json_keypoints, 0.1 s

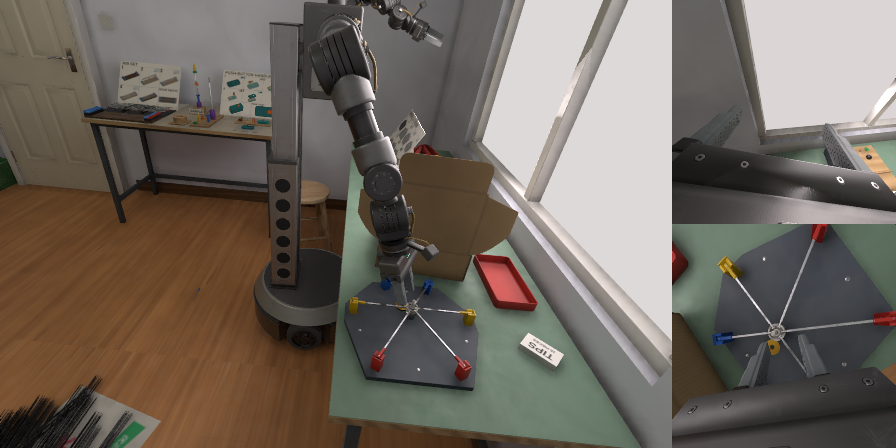R 264 -750 855, 32 -8 -94, -47 -88 -8, 40. L 507 349 1338, 93 -17 -34, -25 -95 -21, 110. Base. Camera 66 -1347 1395, 3 85 -52, 100 1 7
{"right": {"points": [224.9, -739.6, 968.1, 277.6, -723.3, 857.4, 249.4, -776.0, 852.5]}, "left": {"points": [396.3, 368.9, 1378.5, 491.4, 287.2, 1324.7, 523.5, 410.2, 1351.5]}, "base": [0.0, 0.0, 0.000]}

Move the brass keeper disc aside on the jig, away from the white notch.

{"right": {"points": [247.4, -731.7, 974.1, 290.2, -717.8, 858.9, 249.5, -761.5, 854.1]}, "left": {"points": [396.1, 369.4, 1378.5, 491.2, 287.6, 1324.8, 523.3, 410.7, 1351.5]}}
